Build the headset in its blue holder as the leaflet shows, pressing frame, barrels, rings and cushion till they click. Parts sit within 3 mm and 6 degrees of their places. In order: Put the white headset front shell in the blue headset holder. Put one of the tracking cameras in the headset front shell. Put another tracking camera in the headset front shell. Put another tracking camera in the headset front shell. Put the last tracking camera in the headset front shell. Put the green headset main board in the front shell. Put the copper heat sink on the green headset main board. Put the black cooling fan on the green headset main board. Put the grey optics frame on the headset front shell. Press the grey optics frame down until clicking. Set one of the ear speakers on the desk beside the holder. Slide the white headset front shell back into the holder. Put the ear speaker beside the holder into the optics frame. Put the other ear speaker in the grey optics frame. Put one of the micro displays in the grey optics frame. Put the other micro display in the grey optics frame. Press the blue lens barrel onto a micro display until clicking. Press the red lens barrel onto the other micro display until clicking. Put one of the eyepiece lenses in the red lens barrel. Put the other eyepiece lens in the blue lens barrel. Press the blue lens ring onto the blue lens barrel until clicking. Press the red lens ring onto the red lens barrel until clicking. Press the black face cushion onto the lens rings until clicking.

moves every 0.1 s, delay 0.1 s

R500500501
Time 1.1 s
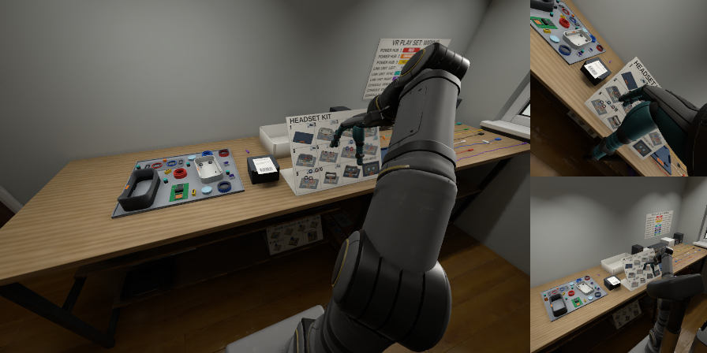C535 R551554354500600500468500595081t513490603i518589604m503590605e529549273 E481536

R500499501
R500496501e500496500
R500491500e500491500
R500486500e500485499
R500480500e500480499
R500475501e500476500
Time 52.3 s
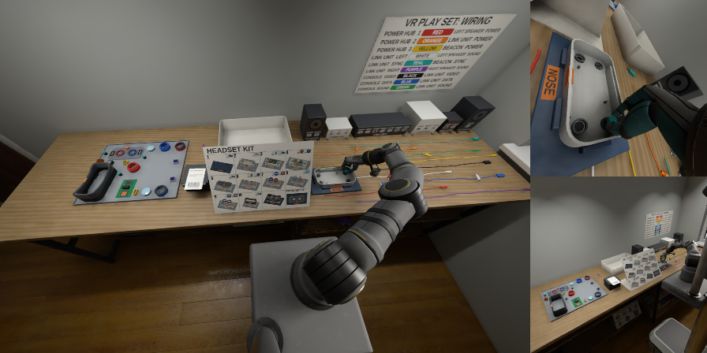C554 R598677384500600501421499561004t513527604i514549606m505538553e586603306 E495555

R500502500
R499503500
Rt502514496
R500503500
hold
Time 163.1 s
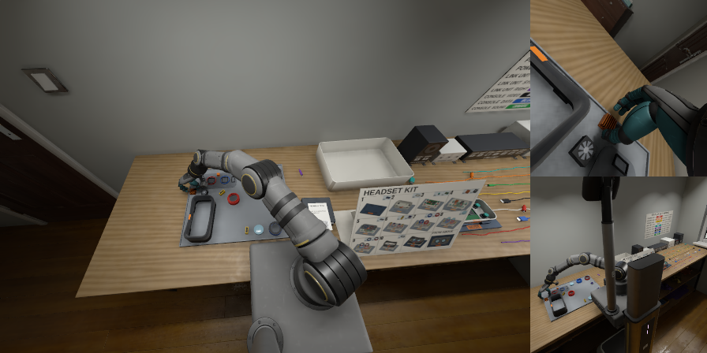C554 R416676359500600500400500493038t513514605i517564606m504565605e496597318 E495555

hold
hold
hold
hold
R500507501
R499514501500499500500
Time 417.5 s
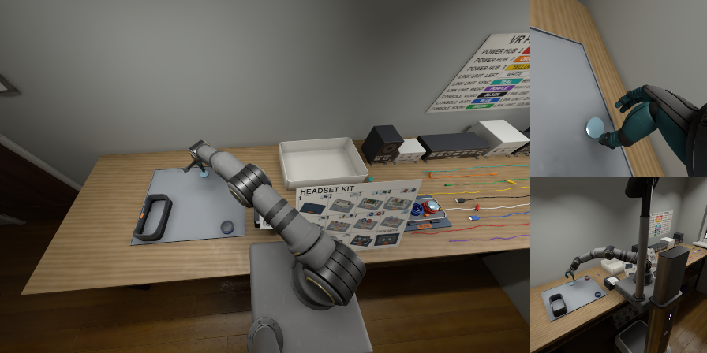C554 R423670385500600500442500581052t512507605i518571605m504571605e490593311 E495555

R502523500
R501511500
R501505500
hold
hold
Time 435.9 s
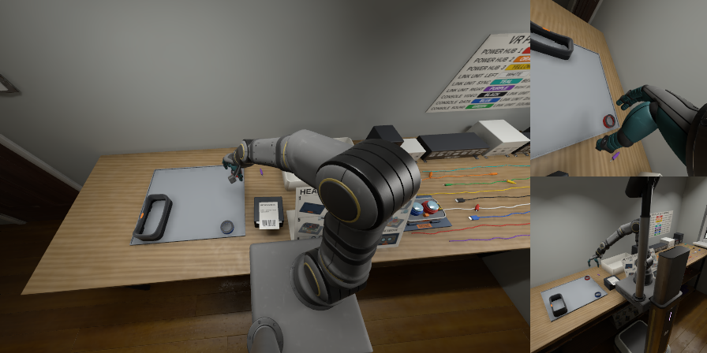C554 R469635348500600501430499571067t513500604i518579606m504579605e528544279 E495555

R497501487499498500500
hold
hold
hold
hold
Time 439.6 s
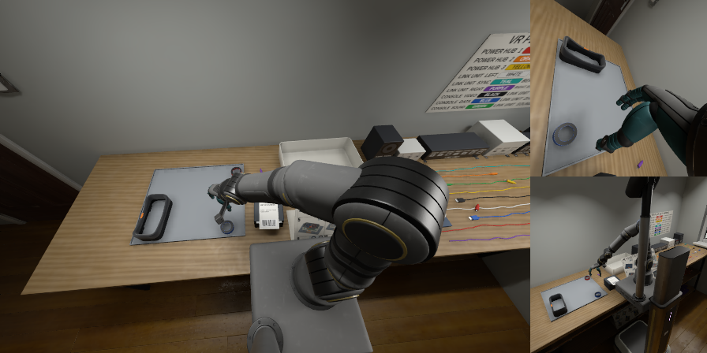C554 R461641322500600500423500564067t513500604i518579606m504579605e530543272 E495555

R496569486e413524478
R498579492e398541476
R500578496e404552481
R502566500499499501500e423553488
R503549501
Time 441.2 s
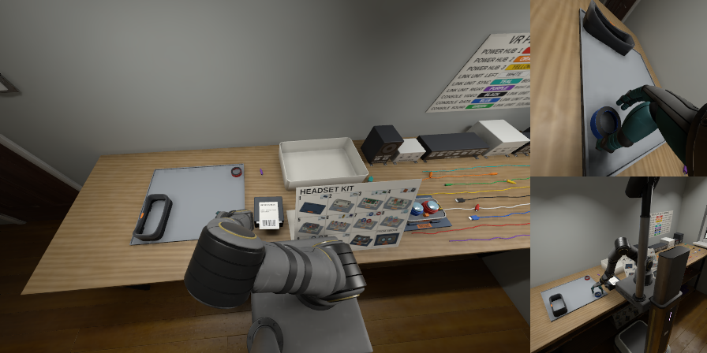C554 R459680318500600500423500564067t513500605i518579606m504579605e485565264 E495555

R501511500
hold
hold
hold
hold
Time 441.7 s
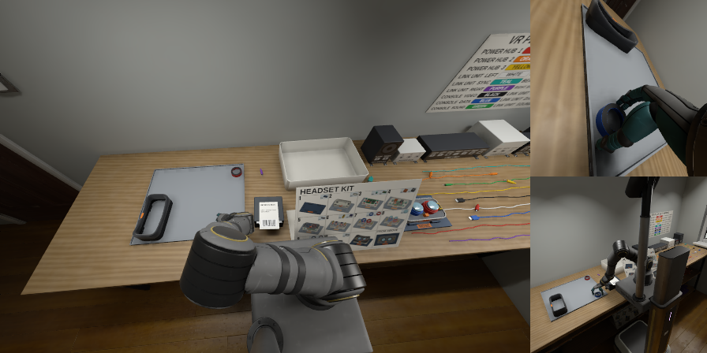C554 R459683317500600500423500564067t513500605i518579606m504579605e482569263 E495555

Rt500503500i500498500m500497500
Rt500505500i500496500m500495500
Rt500505500m500495500
Rt500505500i500496500m500495500
Rt500505500i500496500m500495500
Rt500505500i500496500m500495500
Rt500504500i500496500m500495500
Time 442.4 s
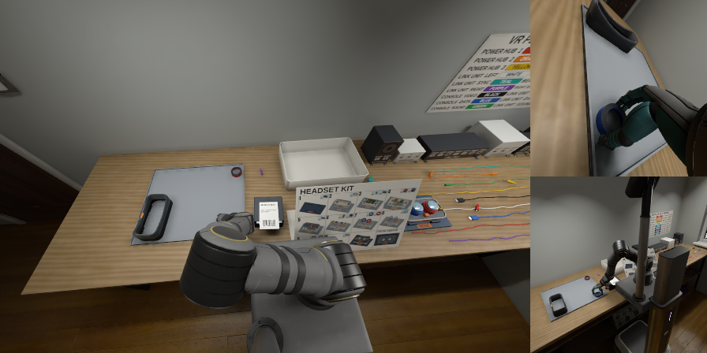C554 R459683317500600500423500564054t513506605i518573606m504572605e482569263 E495555

Rt500499500i500496500m500501500
Ri500496500m500501500
Rt500507500i500497500m500498500
Rt500516498i499494499m500494499
Rt501522497i499490499m500492499
Ri499489499m500493499
Rt501520497i500487498m500491498
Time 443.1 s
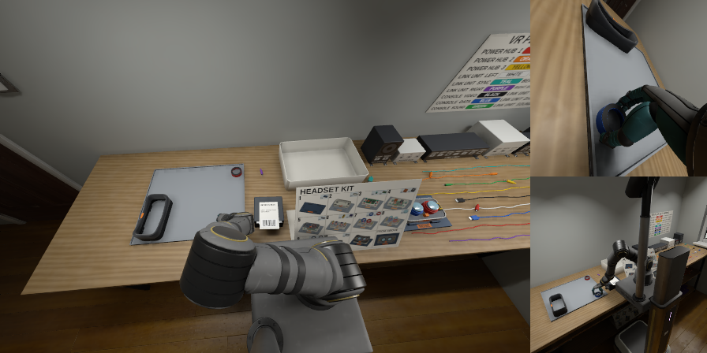C554 R459683317500600500423500564049t513509604i518570605m503570605e482569263 E495555

hold
hold
R501493501
R501483501
R501461501e533463501
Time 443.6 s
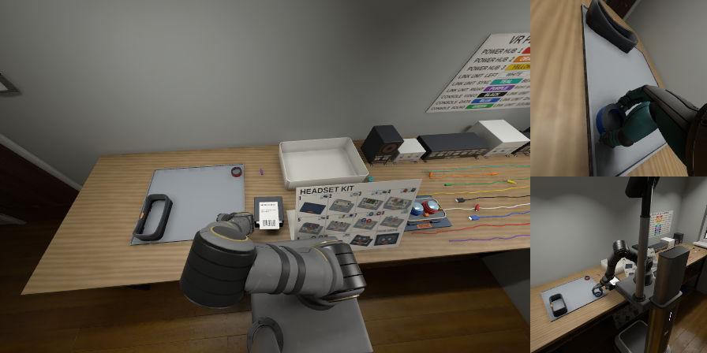C554 R459683317500600500423500564048t513509604i518569605m503569605e483569263 E495555

R500439501e557446504
R501424501e582437510
R502420501e597442517
R503431502e591458520
R504446503
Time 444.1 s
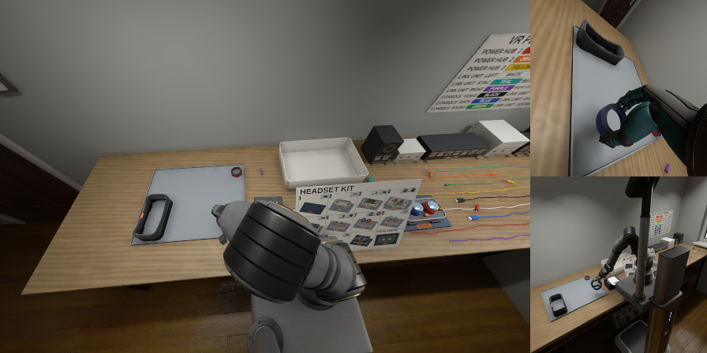C554 R459662318499600501423499564048t513509604i518569605m503569605e504550266 E495555

R504457505
R504462506
R506464510e541495507
R514466527500503500500e532498505
R522470544500505500500
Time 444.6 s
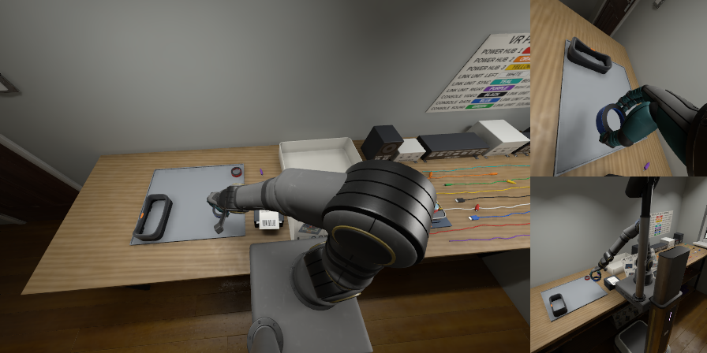C554 R460643319500600500423500563048t513509604i518569605m503569605e529543272 E495555

R526479552499505500500
R526489552499505500500
R525496550500505499500
R526498555501506500500
R529498562502507500500
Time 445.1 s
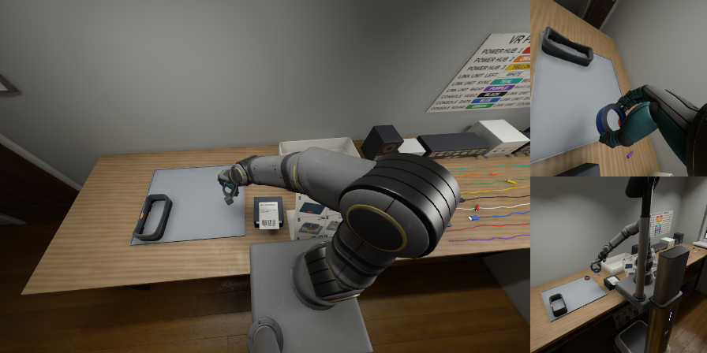C554 R469636336500600499427501569048t513509604i518569605m503569605e532543273 E495555

R534498569502508501500
R539499572501508501500
R547500569501508501500
R556501563500508501500
R565501555501508500500
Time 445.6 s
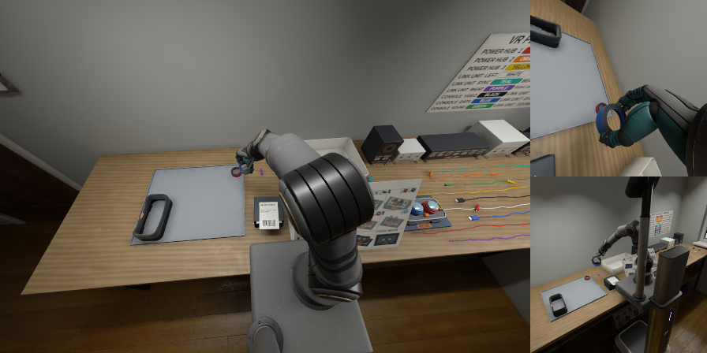C554 R483635361500600499435501576048t513509604i518569605m503569605e514547278 E495555

R573500548501508500500
R576500542501508500500e501514536
R578499540500508500500
R578500538500508500500
R579500538500508500500
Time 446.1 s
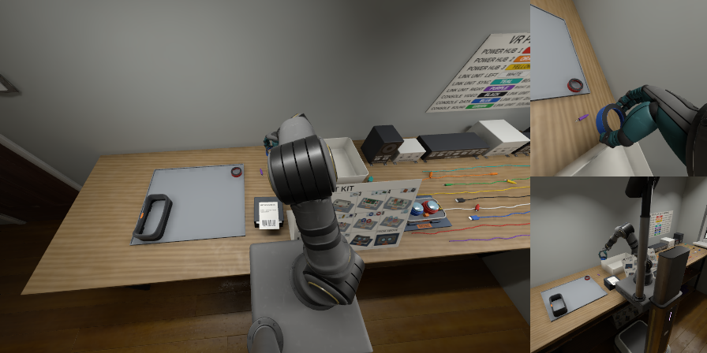C554 R509636380500600500443500582048t513509604i518569605m503569605e512553293 E495555

R580500534500508500500e516522542
R582500529501508500500e521521539
R584500518501508500500e526518533
R585500506501508500500e530514526
R586500495500508500500
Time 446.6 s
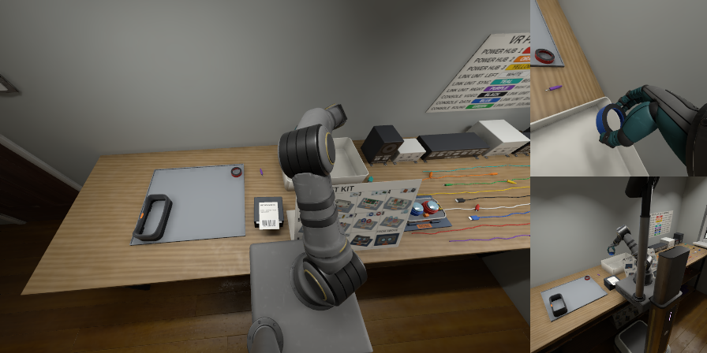C554 R540636393500600500452500588048t513509604i518569605m503569605e518561308 E495555

R586500489500508500500
R585499485500507499500
R585500484500507499500e538512514
R585500483500507499500e541515514
R585500483500508499500e544519513
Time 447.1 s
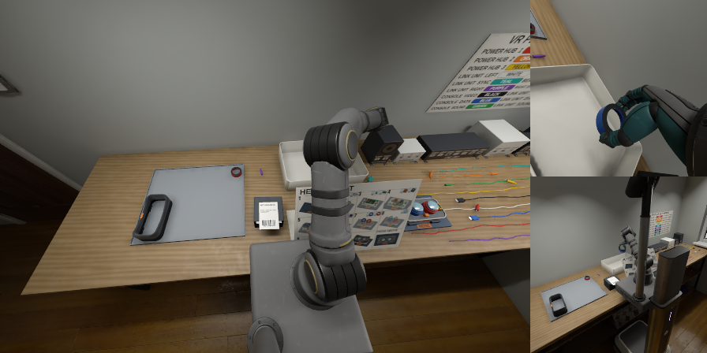C554 R573635389500600500461500592048t513509604i518569605m503569605e532565315 E495555

R584500479500508500500e547519509
R582501474501508500500e548518505
R578501464501507500500e545514499
R572502455501507500500
R567503447500507500500
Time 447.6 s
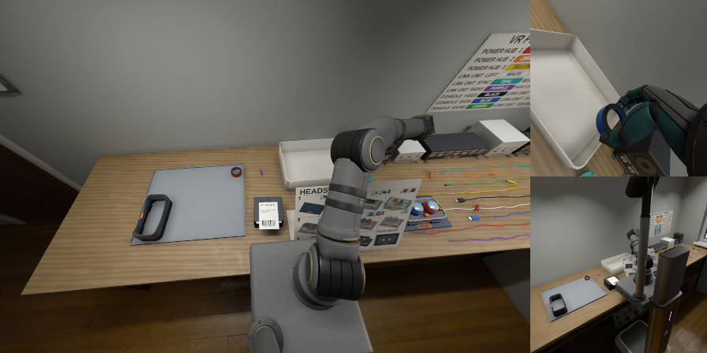C554 R605636380500600500471500596048t513509604i518569605m503569605e550572319 E495555

R564503442500508499500
R562503440500508499500
R561503439500508500500
R560504439499507500500e541514482
R560504438499507500500e543518479
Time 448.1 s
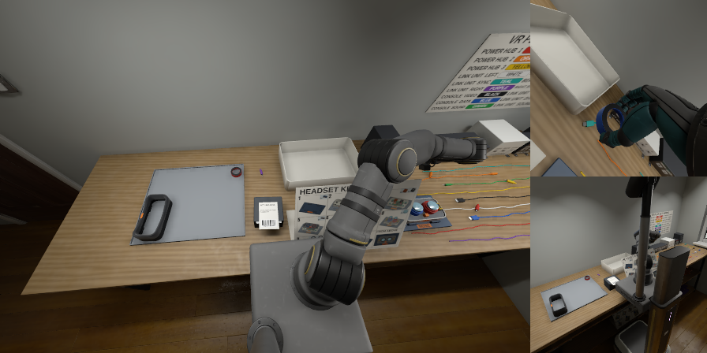C554 R631637358500600501481499598048t513509604i518569605m503569605e565574313 E495555

R557512441499507500500e543523478
R554523444500506500500e543528475
R542541456500505499500e537532480
R528560471e528536488
R514565485
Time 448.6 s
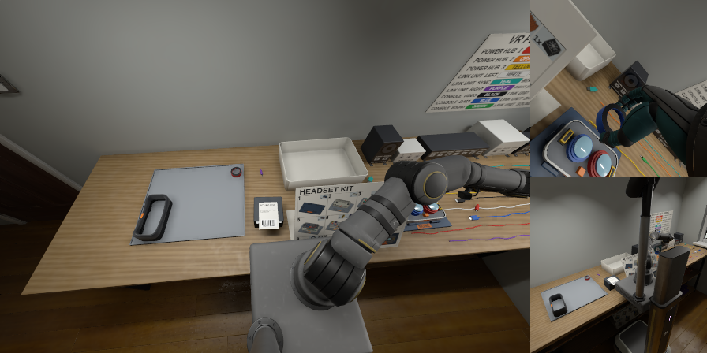C554 R652643336500600500489500599048t513509604i518569605m503569605e581583305 E495555

R505559494
R502543497
R500527500
R500515500500500500500
hold
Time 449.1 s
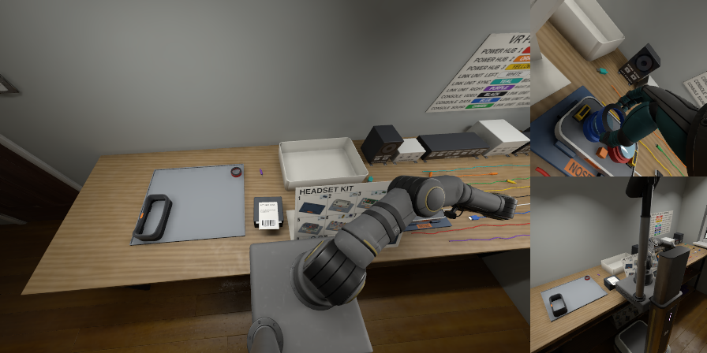C554 R656664332500600500490500600048t513509604i518569605m503569605e587594303 E495555

hold
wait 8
R499500500
R498499500
hold
hold
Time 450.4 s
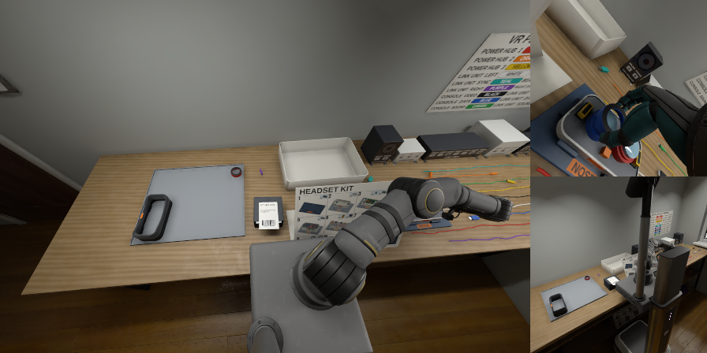C554 R656666332500600500490500600048t513509604i518569605m503569605e587594303 E495555

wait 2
R499501500
R498503499
R498505498
R498506499
R499506500
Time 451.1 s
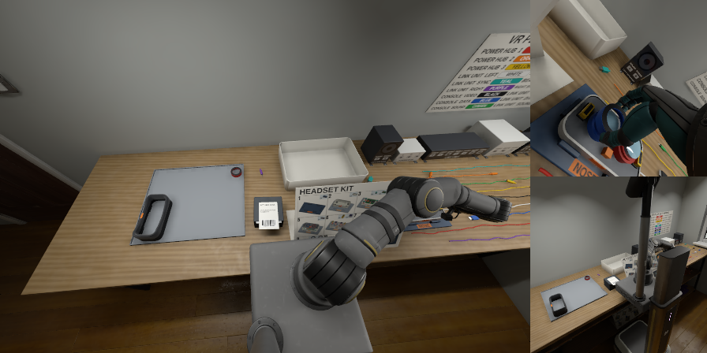C554 R655666332500600500490500600048t513509604i518569605m503569605e587594304 E495555

hold
R501503501
hold
R501501502i498488499m501492499
R500501502
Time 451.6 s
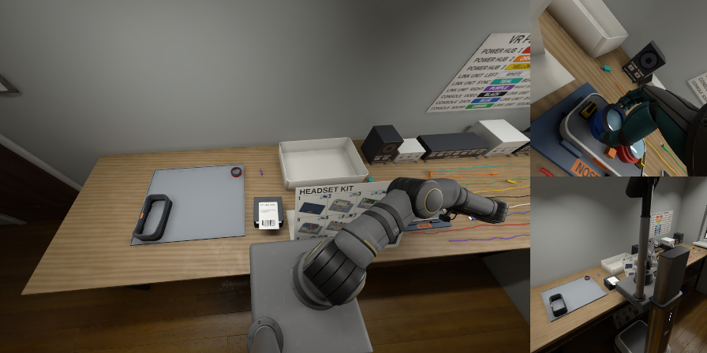C554 R655668332500600500490500600048t513509604i518569605m503569605e587595303 E495555

R500502502
R500502501
R500502500
R499503500
R499503500
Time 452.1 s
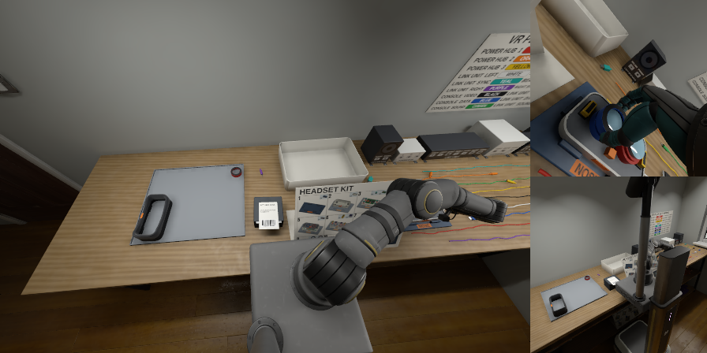C554 R655669332500600500490500600048t513509604i517569605m504570605e587596303 E495555

R499504500
hold
hold
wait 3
Rt500525495i500484498m501490498
R499503500t501535490i500477496m501486497
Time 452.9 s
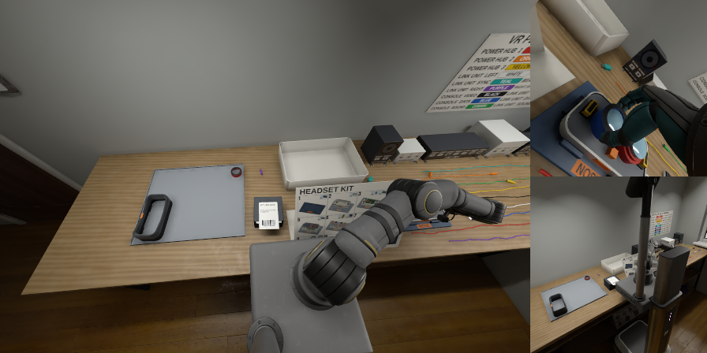C554 R655670332500600500490500600048t513509604i517570605m504570605e587596303 E495555

R499505500t502537489i500476495
R499507501t502538489i499475495m500484497
R500508501t503537489i499475495
R500509501
R500511500
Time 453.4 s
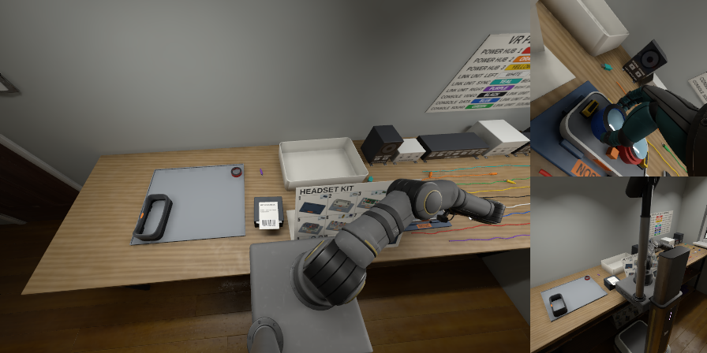C554 R656670332501600500490500600047t512509604i517569605m503569605e588596304 E495555

R500512500
R500514500
R501501501500500500500
R500500501
hold
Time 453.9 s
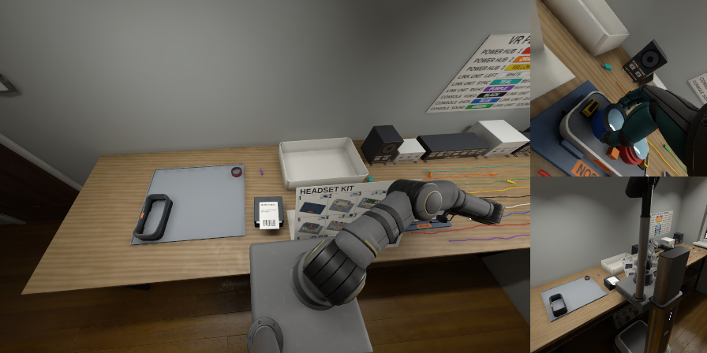C554 R656670332501600501490499600047t512509604i517569605m503569605e588597303 E495555

hold
hold
hold
R500502500499500501500
hold
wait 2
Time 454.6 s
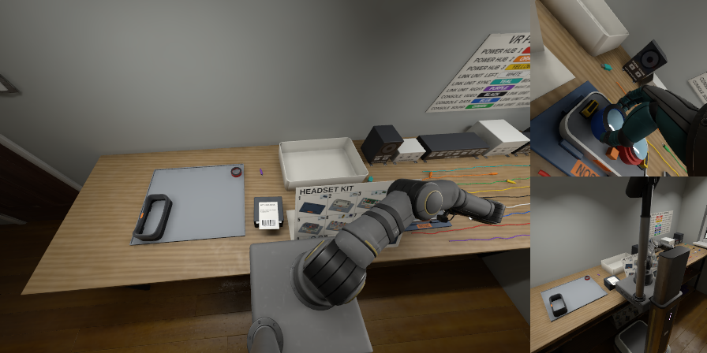C554 R655670332500600500490500600047t512509604i517568605m503569605e588596303 E495555

hold
R500501500t501521497i500488499m500493499
Rt500499500i500499500m500499500
R500500500i500501500m500501500
Rt500499500i500501500m500501500
R499498500t500499500i500502500m500502500
R499497500t500498500i500502500m500503500
R499493500t500492500i500508500m500509500
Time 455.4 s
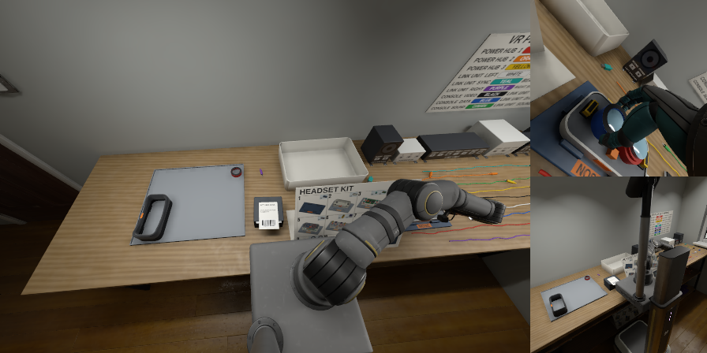C554 R655670332500600500490500600052t512506604i518571605m503571605e588596303 E495555

R499485500t500492500i500510500m500510500
R500465500t500495500i500506500m500505500
R500443501i500501500
R499426502
R495420506e486465499
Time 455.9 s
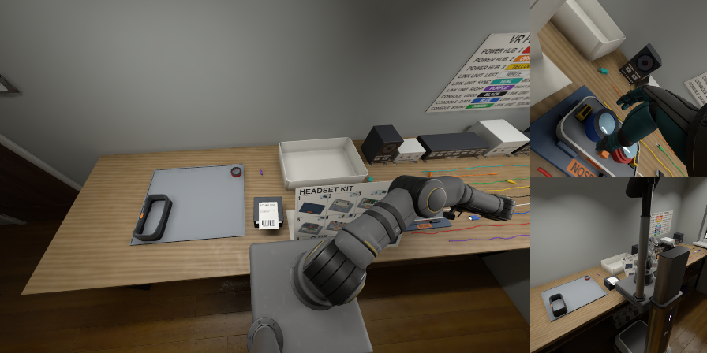C554 R655661332500600500490500600069t512499605i518580605m503580605e586591303 E495555

R484428519t500501500e478467507
R471443534
R459463549
R451480559
R447492564
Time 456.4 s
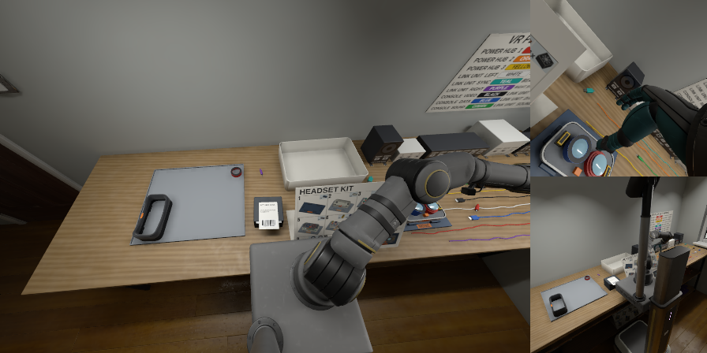C554 R649636341500600500490500600068t512500605i518579606m503580605e577578306 E495555

R445497566e457488523
R443499566e458491521
R442499564e458494519
R438499560
R434500555
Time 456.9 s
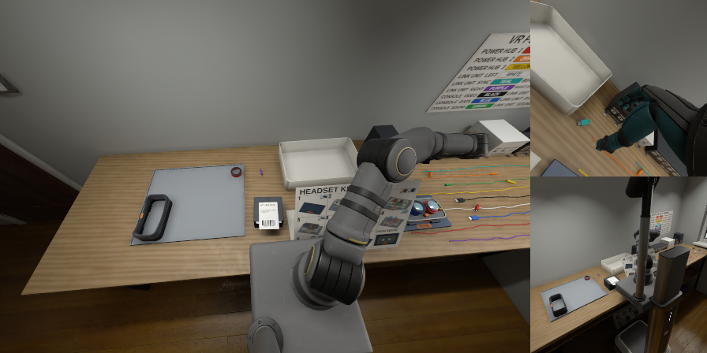C554 R628634366500600500490500600067t512500605i518579606m503580605e561573315 E495555

R430500549
R426499545
R424500542e452490502
R424499540e454493501
R423500539e456496500
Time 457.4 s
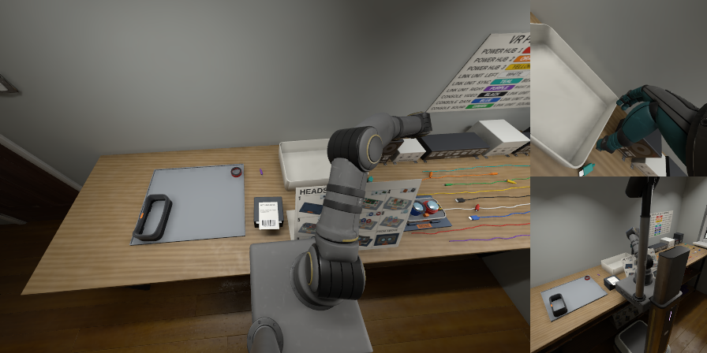C554 R601634385500600500490500600067t512500605i518579606m503580605e543569318 E495555

R423499537e458498498
R421500533e458498495
R419500527e458497492
R417500519e458495487
R416499514e458495484
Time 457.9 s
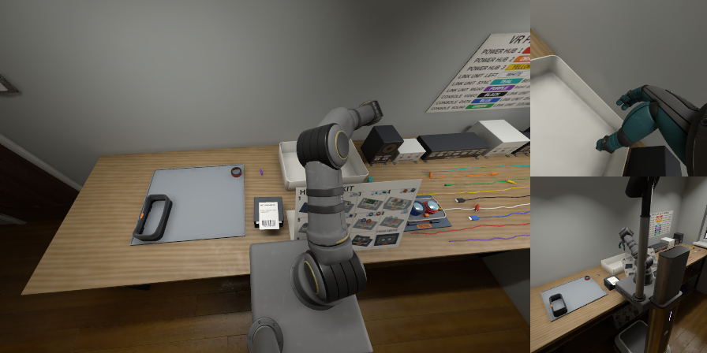C554 R571634399500600499490501600067t512500605i518579606m503580605e527568317 E495555

R415499509e459496482
R414499508e460499481
R414499506e461502482
R415500505e462505482
R415500501e463507481
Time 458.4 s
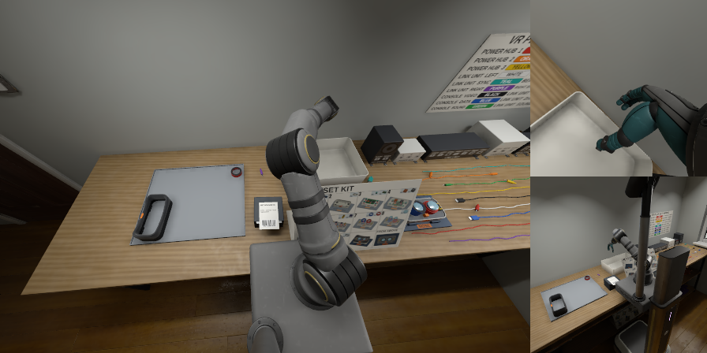C554 R538634404500600500490500600067t512500605i518579606m503580605e511566311 E495555

R415501496e463508478
R416502488e463507474
R417503481e464507470
R418504477e465508468
R419504474e467511467
